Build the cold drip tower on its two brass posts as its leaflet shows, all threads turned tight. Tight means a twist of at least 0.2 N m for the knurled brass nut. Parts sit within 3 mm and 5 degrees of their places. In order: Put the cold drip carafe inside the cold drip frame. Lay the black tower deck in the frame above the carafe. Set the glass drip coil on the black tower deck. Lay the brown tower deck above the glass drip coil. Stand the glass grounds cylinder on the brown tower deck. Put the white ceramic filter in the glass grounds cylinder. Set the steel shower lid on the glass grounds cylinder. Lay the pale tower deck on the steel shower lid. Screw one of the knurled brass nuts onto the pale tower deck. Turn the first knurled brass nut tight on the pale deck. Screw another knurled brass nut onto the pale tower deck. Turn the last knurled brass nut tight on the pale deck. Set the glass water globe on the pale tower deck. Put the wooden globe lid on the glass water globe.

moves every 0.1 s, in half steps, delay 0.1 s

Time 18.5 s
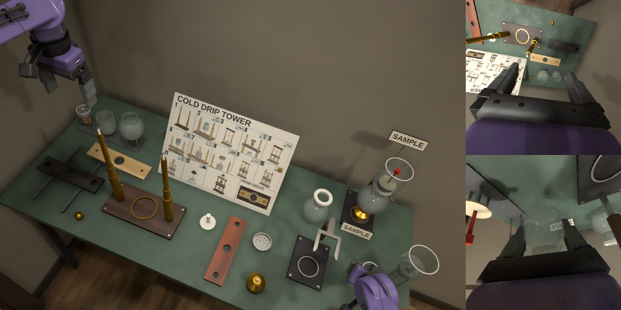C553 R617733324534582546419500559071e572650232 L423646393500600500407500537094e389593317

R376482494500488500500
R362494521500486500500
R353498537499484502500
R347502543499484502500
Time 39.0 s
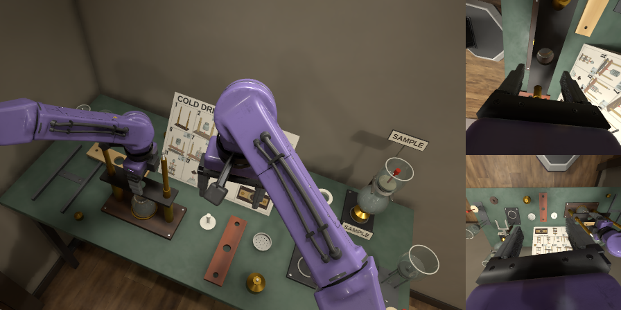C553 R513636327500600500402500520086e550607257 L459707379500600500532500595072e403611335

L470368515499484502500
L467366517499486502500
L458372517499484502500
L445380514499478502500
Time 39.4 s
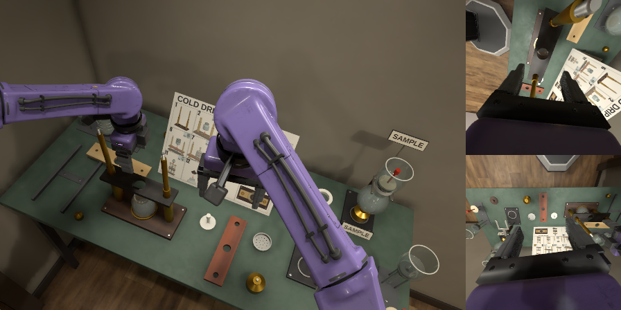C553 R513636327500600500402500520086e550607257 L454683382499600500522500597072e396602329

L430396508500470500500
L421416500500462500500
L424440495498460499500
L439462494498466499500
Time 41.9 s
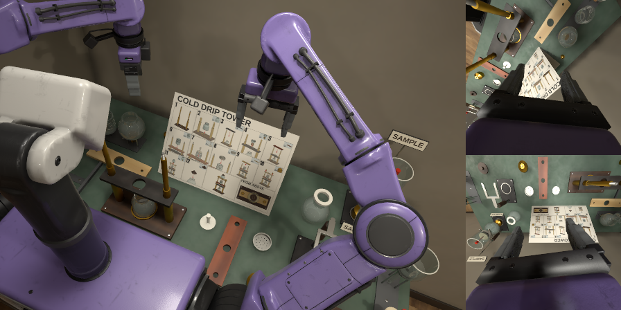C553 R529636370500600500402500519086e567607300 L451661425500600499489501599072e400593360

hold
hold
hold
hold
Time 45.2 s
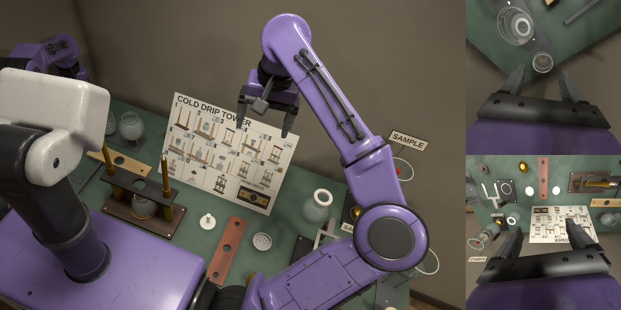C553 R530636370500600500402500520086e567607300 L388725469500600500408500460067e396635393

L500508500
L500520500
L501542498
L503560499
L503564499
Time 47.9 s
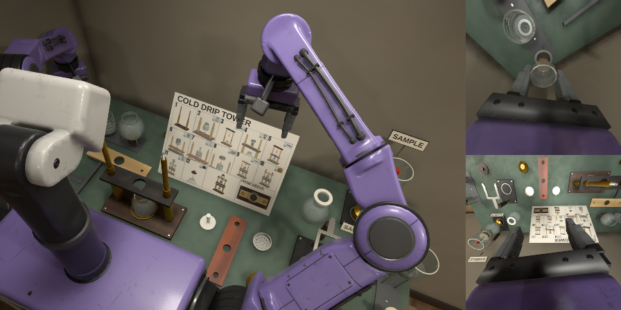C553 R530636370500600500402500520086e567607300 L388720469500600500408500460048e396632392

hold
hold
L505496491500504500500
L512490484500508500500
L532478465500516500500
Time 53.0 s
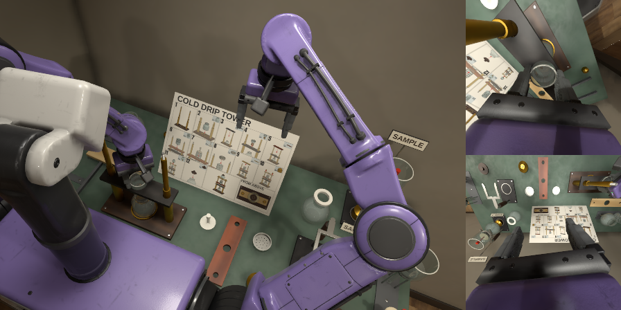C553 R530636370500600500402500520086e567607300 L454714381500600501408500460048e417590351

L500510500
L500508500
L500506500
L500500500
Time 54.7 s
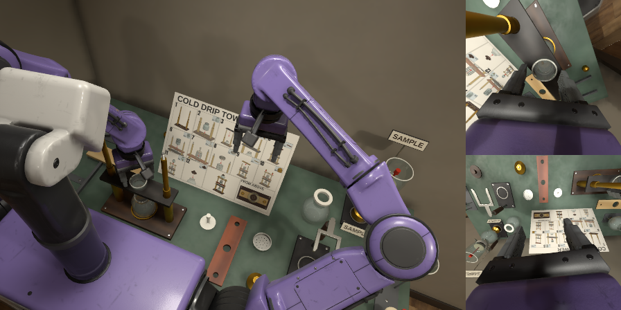C553 R529658367500600500403500523078e574615299 L454712383500600501408500460064e415589351

R490650482500508500500e534562501 L487486606492508498500
R491648483500508500500e530564504 L483498627492510498512
R491650483500506500500 L481506642492510498500
R494650483502506501500 L481510647492510498500
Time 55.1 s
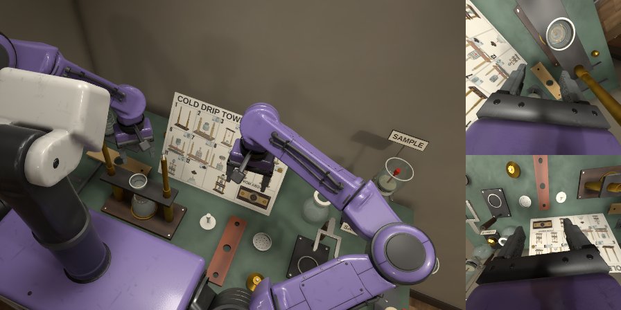C553 R528685364501600500404501528078e580627299 L451709402502600495406500465076e408594361

R493648480502506501500e515558511 L483512648490510497500
R493648480502508501500e511564516 L481512647492510498500
R492648482500508500500e508564521 L474512643492508498500
R492648482500506500500e505564524 L465512635497506498500
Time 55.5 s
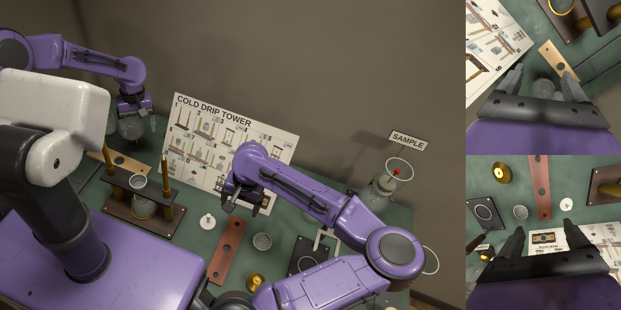C553 R526712361500600500405500532078e583638302 L448711428503599489404500471076e405607377

R494640483500506500500e504566521 L443516617500502500500
R496628484502506501500 L419518599506496501500
R496600486 L393522579512490503500
R496572491 L379526564514486504500
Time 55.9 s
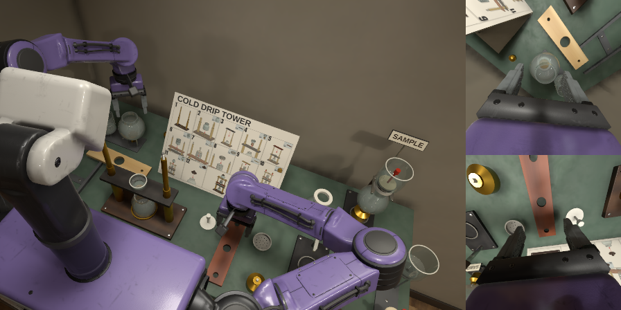C553 R525737358500600499407500535078e584650306 L436714449503599488404499472076e403620387

R498540496501502498500 L378532554516484505500
L390534545514484504500e452520507
R500506500 L417534535511488504500
L445528523508492502500
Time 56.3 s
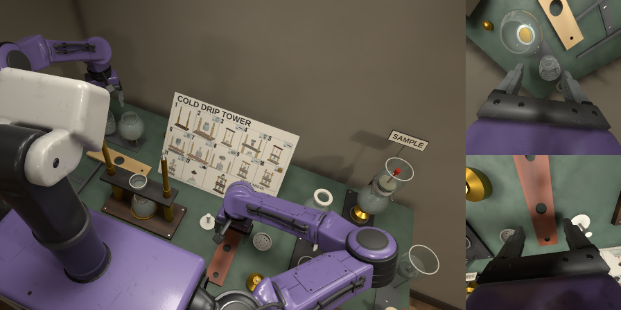C553 R525745357501600500407501536078e583654308 L414720458501600497407500462076e395624388

L471518513505496503500
L487508506
L497504501
L500502500
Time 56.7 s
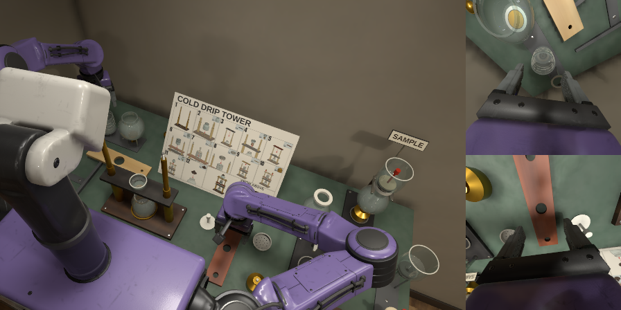C553 R525745357501600500407501536078e583654308 L409723460500600499408500460076e392627389

hold
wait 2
R500506500
R500516500501500503500
R500538500
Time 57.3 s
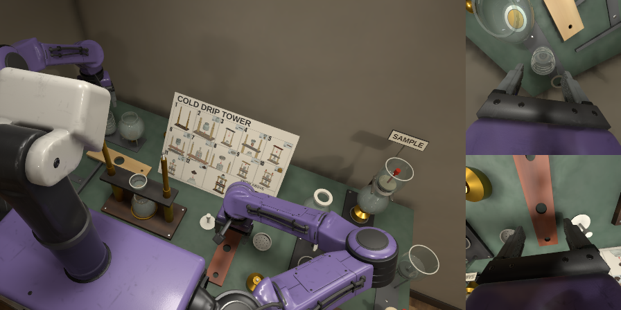C553 R525745357501600500407501536078e583654309 L409723460500600500408500460076e392627389

R502554501e495532509
R500560500e491534516
R500552500e493528512
R500532500e496516507
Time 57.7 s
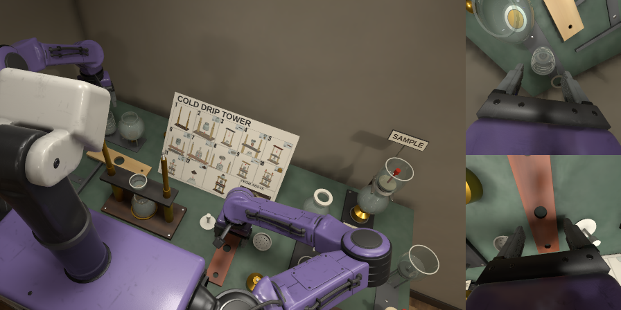C553 R525753357499600500407500537078e582658310 L409723460500600500408500460076e392627389

R500516500e499508502
Re501504498
hold
hold
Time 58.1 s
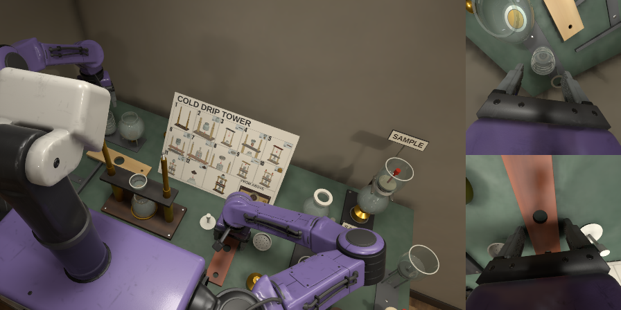C553 R525758357499600500407499536078e581660311 L409723460500600500408500460076e392627389

R500500500500500500468
hold
hold
hold
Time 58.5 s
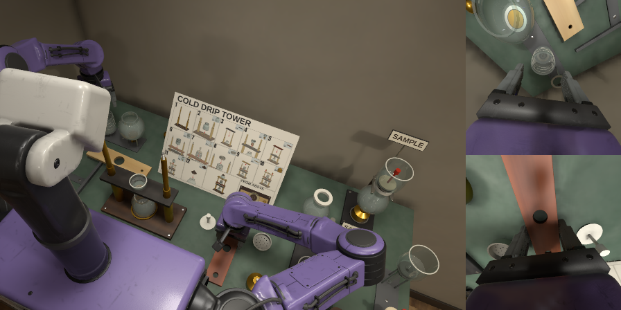C553 R525758357499600500407499536058e581661311 L409723460500600500408500460076e392627389

R500498500
R500494500
R500486500
R500472500
R500458500
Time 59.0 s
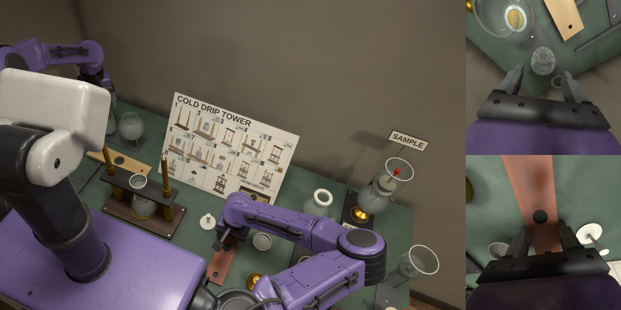C553 R525757357499600500407499536057e581660311 L409723460500600500408500460076e392627389

R500454500
R500458500
R500474500
R500486500
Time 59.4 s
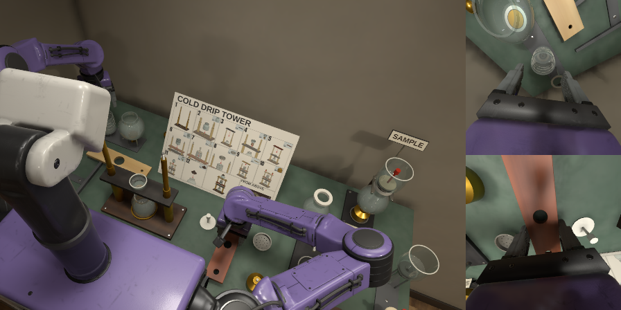C553 R525750357499600500407499536057e582656309 L409723460500600500408500460076e392627389

Re501504498
hold
hold
hold
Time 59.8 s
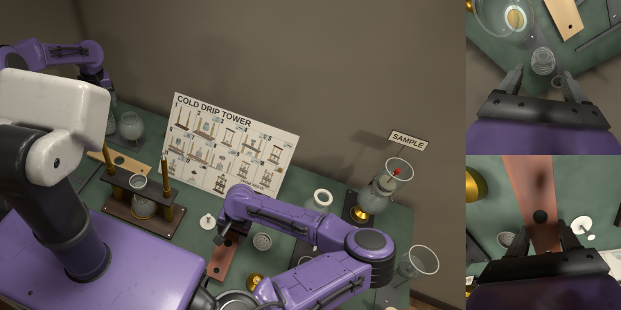C553 R525748357499600500407499536057e583655309 L409723460500600500408500460076e392627389

R497492501
R495480501500498500500
R490454506500494500500
R482426510500488500500
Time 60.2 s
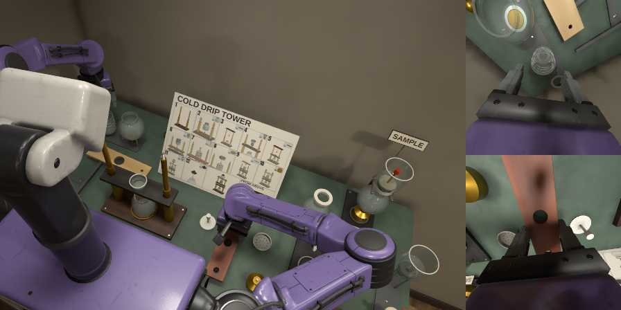C553 R524747357499600500407499536057e583655309 L409723460500600500408500460076e392627389

R475396515498484499500e494452506
R468376518498480499500e490444508
R466362522500478500500e486438508
R464358523500478500500e480428511
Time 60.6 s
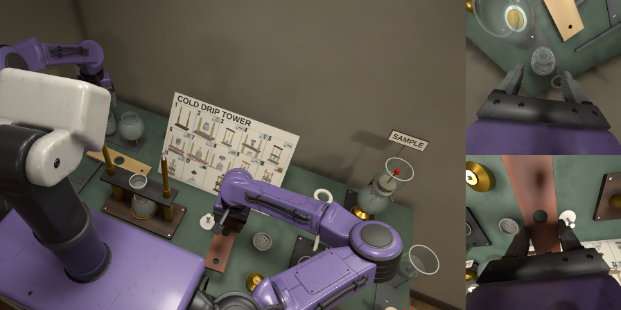C553 R520730360500600500404500528057e582647309 L409723460500600500408500460076e392627389

R465356521500478500500e475428511
R464356523498478499500e472428512
R462356522498476499500e470432512
R462356522498476499500e464434514
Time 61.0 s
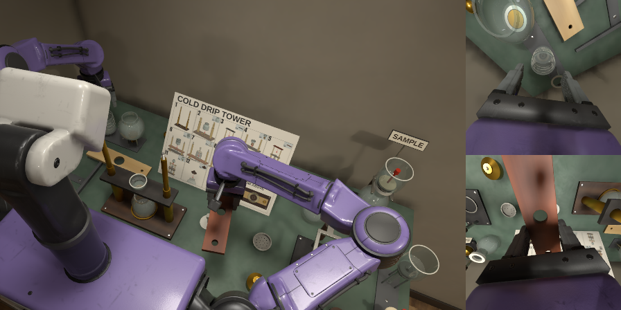C553 R514704363500600501401500514057e578634311 L409723460500600500408500460076e392627389

R455360522500472500500e460436516
R447366522500466500500e452440523
R429382523500452500500e442446536
R411398522500440500500e431458550 L500500500
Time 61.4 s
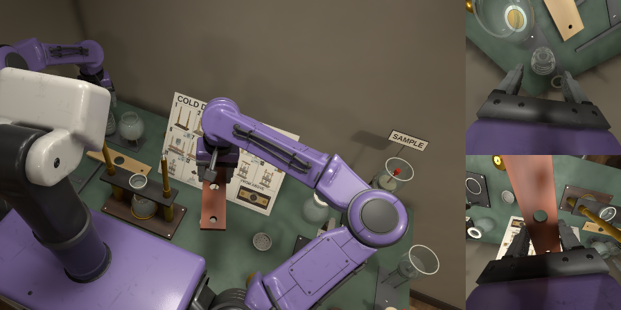C553 R506679367500600500400500497057e571622314 L409723460500600500408500460076e392627389

R388418525500430500500e419470566
R376434529500424500500e407482575
R368456536499422502500e397496581
R363474540499422502500e388510580
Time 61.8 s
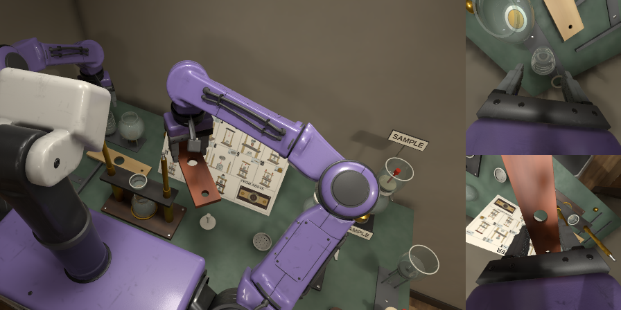C553 R488663371501600500410500457057e556616324 L409723460500600500408500460076e392627389

R363494545501426503500e383524577
R366508547502430501500e381534569
R381520541503438502500e392542557
R402528533502448501500e407542543
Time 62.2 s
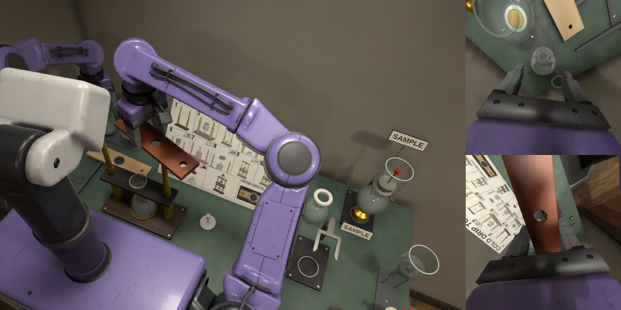C553 R463660379500600499439499420057e535619338 L409723460500600500408500460076e392627389

R435534524502464501500
R461534514502480501500
R484530507
R496524502502498501500
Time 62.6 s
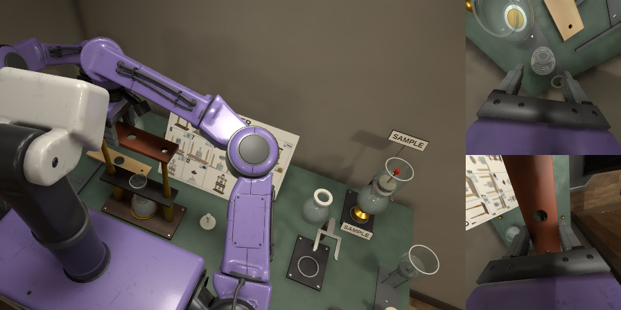C553 R449665383500600499462499407057e521625344 L409723460500600500408500460076e392627389

hold
R502506501
hold
hold
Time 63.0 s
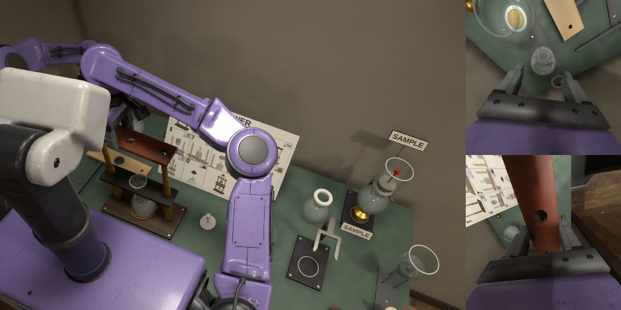C553 R448668384500600500463500407057e521627344 L409723460500600500408500460076e392627389

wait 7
R500500500
R498504499
R498506499
R498510499500498500500
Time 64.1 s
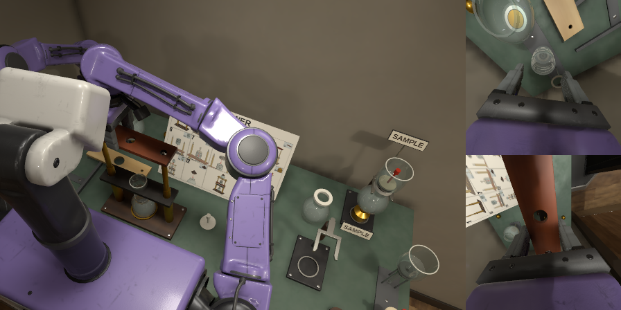C553 R448669384500600500463500407057e521627344 L409723460500600500408500460076e392627389

R498510499
R498510499
R501510498
R501510498
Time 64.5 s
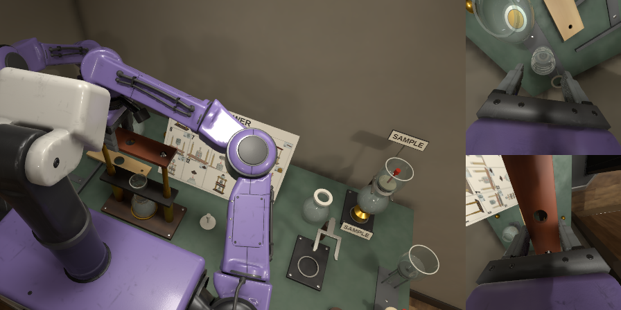C553 R448670384500600500464500407057e522628345 L409723460500600500408500460076e392627389

R501512498
R500512500e500512504
R500510500e500512504
R500506500
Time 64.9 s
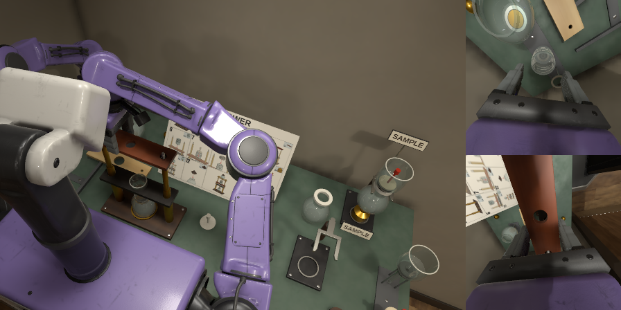C553 R448673383500600500464500407057e522629345 L409723460500600500408500460076e392627389

R500504500
hold
hold
hold
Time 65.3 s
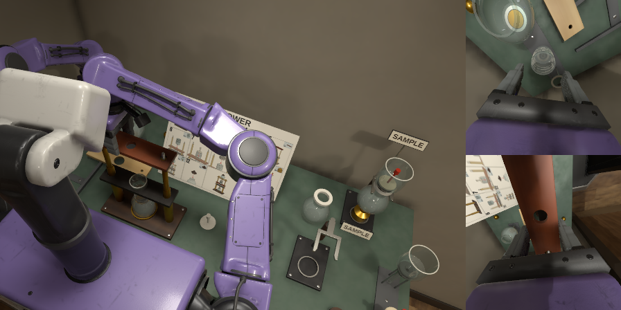C553 R448674384500600500464500407057e522630346 L409723460500600500408500460076e392627389

R501506498
R501518498
R501540498
R500560500e507534511
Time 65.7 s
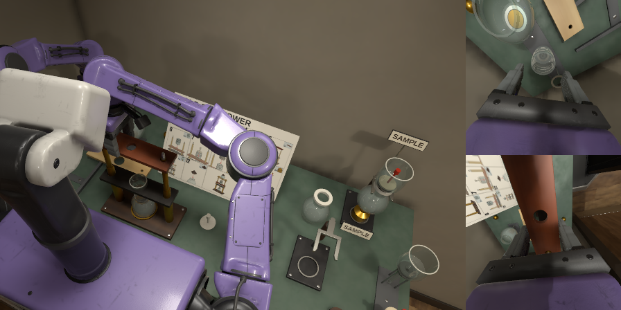C553 R448676383500600500464500407057e523631346 L409723460500600500408500460076e392627389

R500574500e509542512
R500580500e509548512
R500584500e507550511
R501584498e508550510
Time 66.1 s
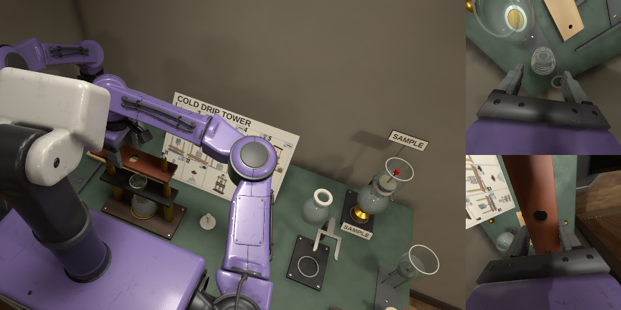C553 R448689384500600500464500407057e524638348 L409723460500600500408500460076e392627389

R501578498e505544507
R500572500e500542507
R500554500e500530504
R500536500e501522503
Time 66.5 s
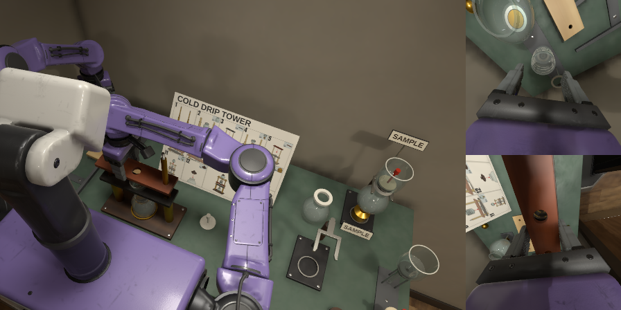C553 R448704384500600500463500407057e525646349 L409723460500600500408500460076e392627389

R501518498
R501508498
hold
hold
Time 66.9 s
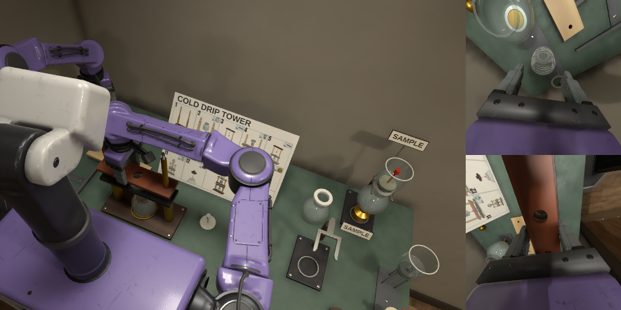C553 R448707383500600500464500407057e525649350 L409723460500600500408500460076e392627389

R500500500500500500515 L500506500
L500514500501500498500
R500496500 L501530498
R499488497 L501546498
R498476492500502500500 L501560498
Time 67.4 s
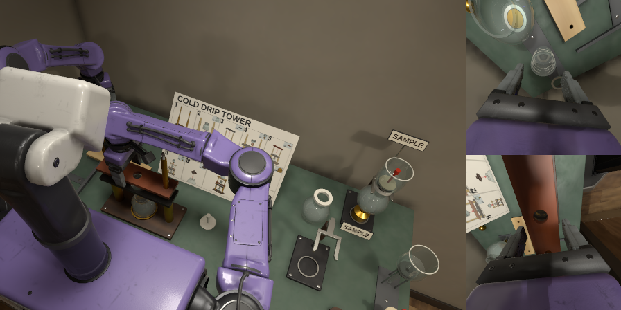C553 R448707383500600500464500407072e525649350 L409725460500600500408500460076e392628390

R496468479 L500564500
R492468451500506500500e507470495 L502554501
R487474420500510500500e513470494 L502538501
R485488391500518500500e514468492 L501522498
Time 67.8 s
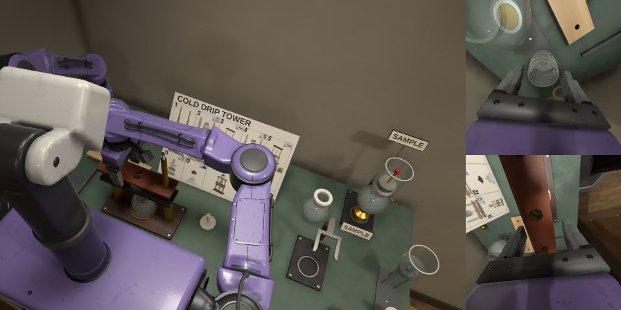C553 R447702380500600500462500407072e526645349 L409736460500600500408500460076e394634392

R492502379500524500464e515464490
R516518386498536499500e530470488
R547528407498550499500e552472482 L500500500500498500472
R586540437498564499500e581480473
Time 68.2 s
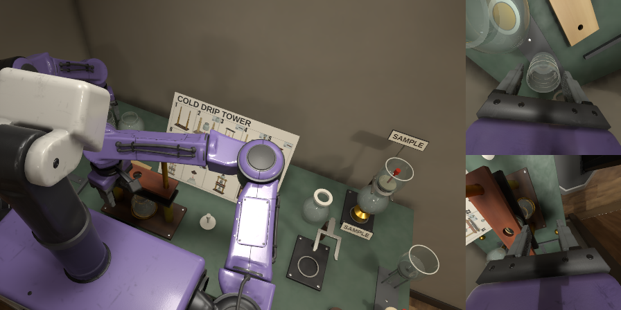C553 R446702360500600501450501414037e529639347 L409739460501600500408501460076e394636393

R613548462500574500500e601486462
R632554485497576501500e614496451
R638558498497574501500e615506442
R639560512498568499500e611516438
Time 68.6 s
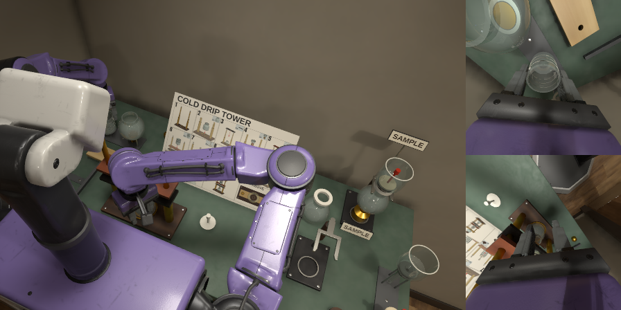C553 R464710352500600501418501442036e546636342 L409739460500600500409500459059e394637393

R638562521498564499500e602526432
R629564536498560499500e589532436 L500494500
R619564549498554499500e566536446 L500486500
R600564566501548498500e541534466 L499468502
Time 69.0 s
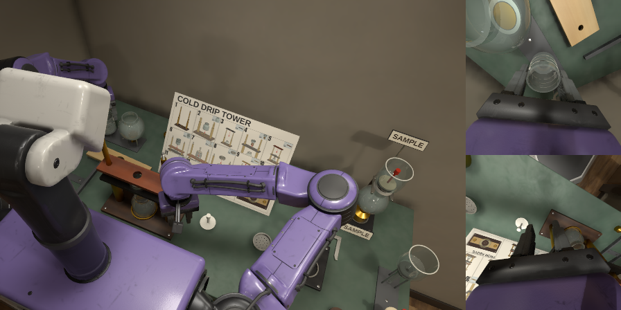C553 R489721355499600500402499480036e565641330 L409739460500600500409500459059e394636393

R581560575501540498500e520538486 L500454500
R557548568501530498500 L500446500
R540534554501520498500 L498452499
R522520534501510498500 L498468499
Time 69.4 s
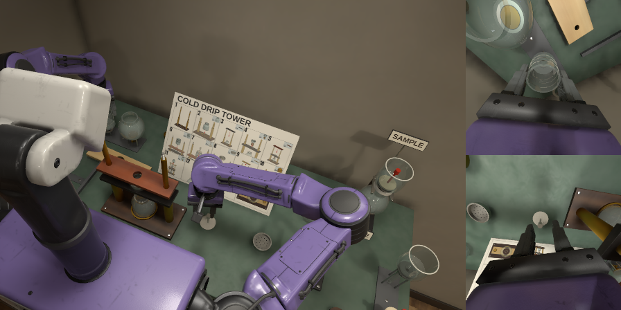C553 R504731368500600500400500506036e571647326 L409732460501600500409501459059e393632391

R510510518 L498482499
hold
hold
hold
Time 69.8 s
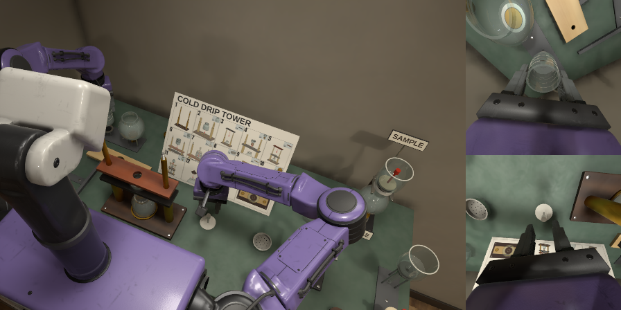C553 R507734372500600500401500511036e570648327 L409728460500600500409500459059e393629390

L504494493502496501500
L508488486502488501500
L518474469500470500500
L526462452498452499500
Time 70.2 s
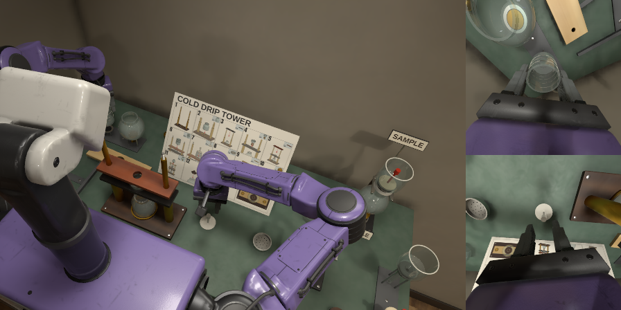C553 R507734372500600500401500511036e570648327 L410727459500600501411500455059e393628390

L538446432498434499500
L545436420499428502500e530410446
L551428414499442502500
L556426417497468501500
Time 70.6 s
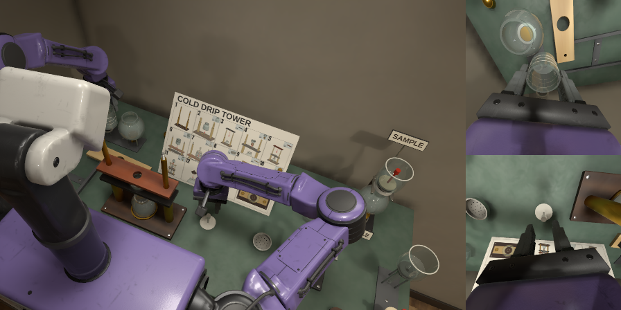C553 R507734372500600500401500511036e570648327 L417718447500600501435501424059e397615383

L563424424498508499500
L568424431498544499500
L572426433500570500500
L573426431499582502500
